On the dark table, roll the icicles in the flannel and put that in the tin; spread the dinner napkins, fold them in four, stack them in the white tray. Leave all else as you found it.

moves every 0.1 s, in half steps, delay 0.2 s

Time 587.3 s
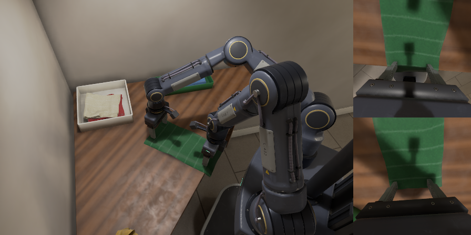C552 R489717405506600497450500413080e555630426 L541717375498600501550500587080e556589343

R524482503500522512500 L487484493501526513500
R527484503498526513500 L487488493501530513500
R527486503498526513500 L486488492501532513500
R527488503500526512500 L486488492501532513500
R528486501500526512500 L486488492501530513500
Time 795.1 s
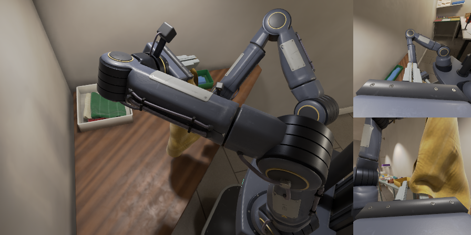C552 R528660360466479408406500535025e592623456 L514596371563537568564524427002e548579298

R501504497468500513500 L496500502
R501502497468500513500 L498500501
R501502497474500510500 L496500502
R502502499479500507500 L496500505
R504500498489500504500 L489504508500496500500
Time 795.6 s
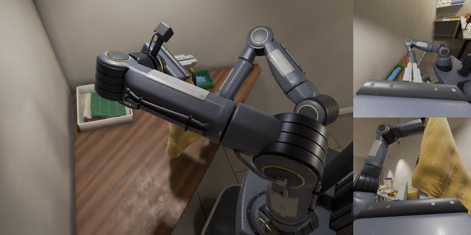C552 R528661360469455416406500535025e585642460 L513597372563537568564524427002e547579299

R505500497496500502500 L483508514500494500500
R505500497498498501500 L479508516500494500500
R504500498 L477508517500494500500
R504498498498500501500 L478508514500494500500
R505498497 L483508511500494500500
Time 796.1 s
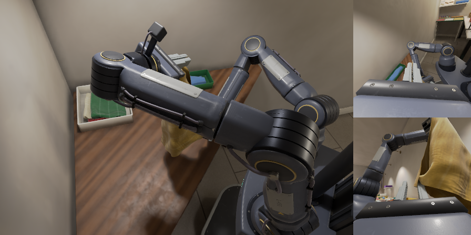C552 R528661360472445422406500534025e582651459 L508599376561537570567524429002e544581303

L492504507
hold
L502498499
hold
hold
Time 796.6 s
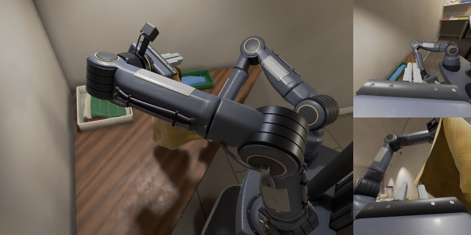C552 R529661360472444422406500534025e582652460 L505600378559537572569524432002e542581304

hold
hold
L503498501
hold
hold
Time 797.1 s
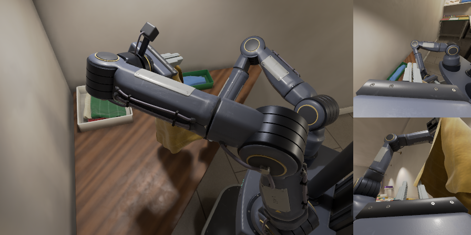C552 R529661360472444422406500534025e582652460 L505600378558537572569524432002e542581304

hold
hold
hold
hold
hold
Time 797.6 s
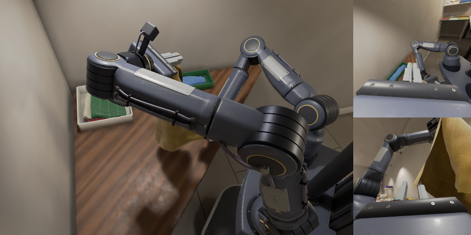C552 R529661360472444422406500534025e582652460 L505600378558537572569524432002e542581304

hold
hold
hold
hold
hold
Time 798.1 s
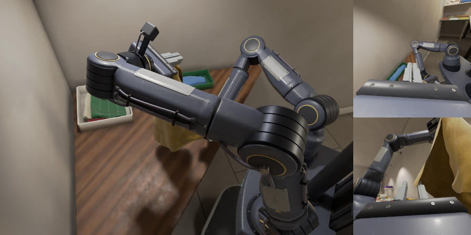C552 R529661360472444422406500534025e582652460 L505600378558537572569524432002e542581304

hold
hold
hold
hold
hold
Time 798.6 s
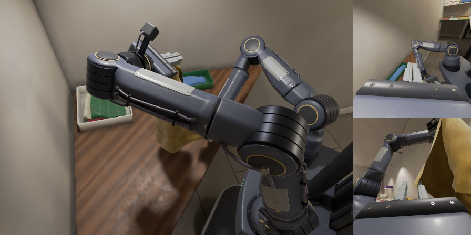C552 R529661360472444422406500534025e582652460 L505600378558537572569524432002e542581304

hold
hold
hold
hold
hold
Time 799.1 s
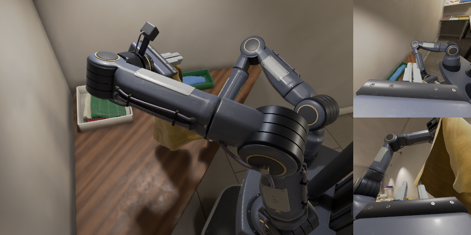C552 R529661360472444422406500534025e582652460 L505600378558537572569524432002e542581304

hold
hold
hold
hold
hold
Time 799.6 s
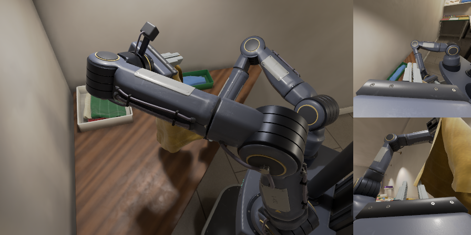C552 R529661360472444422406500534025e582652460 L505600378558537572569524432002e542581304

hold
hold
hold
hold
hold
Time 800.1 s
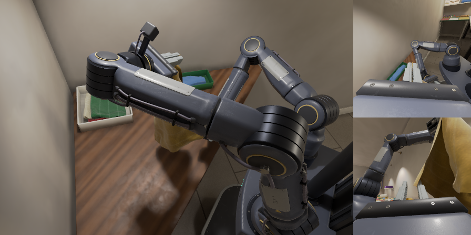C552 R529661360472444422406500534025e582652460 L505600378558537572569524432002e542581304

hold
hold
hold
hold
hold
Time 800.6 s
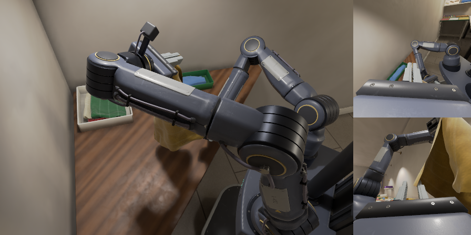C552 R529661360472444422406500534025e582652460 L505600378558537572569524432002e542581304

hold
hold
hold
hold
hold
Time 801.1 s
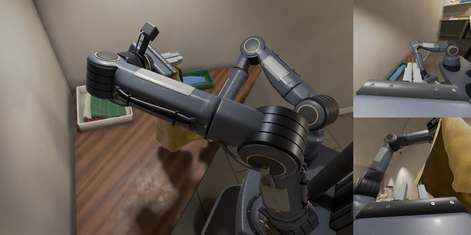C552 R529661360472444422406500534025e582652460 L505600378558537572569524432002e542581304

hold
hold
hold
hold
hold
hold
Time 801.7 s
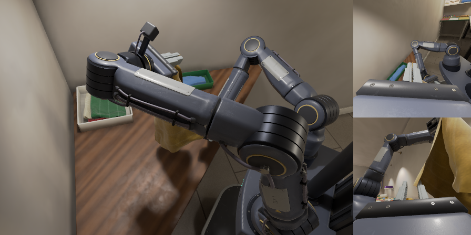C552 R529661360472444422406500534025e582652460 L505600378558537572569524432002e542581304

hold
R502498499503498496500
R502498499508496493500
R504498500515492490500
R504498500519488485500
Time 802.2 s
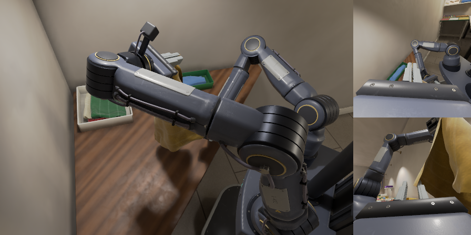C552 R529661360471447420406502533025e583649460 L505600378559537572569524432002e542581304

R503496501520486482500
R503496501520486482500
R504498503522486481500
R505496504522488481500
R505496504522490481500
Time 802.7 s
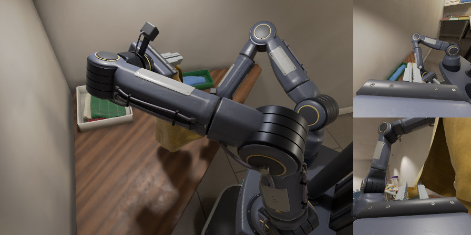C552 R529660360475465410403511523025e586634458 L505600378559537572569524432002e542581304

R504496503520490482500
R504496503514492488500
R502498504510496492500
hold
R502498499502500499500
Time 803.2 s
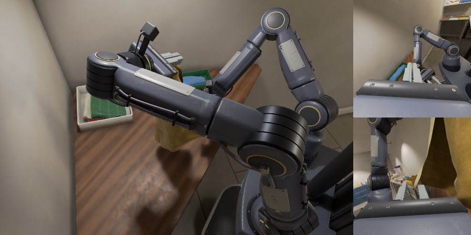C552 R530660361479484403404522517025e590618452 L505600378559537572569524432002e542581304

hold
hold
hold
R503496501
R504492503
R504488503
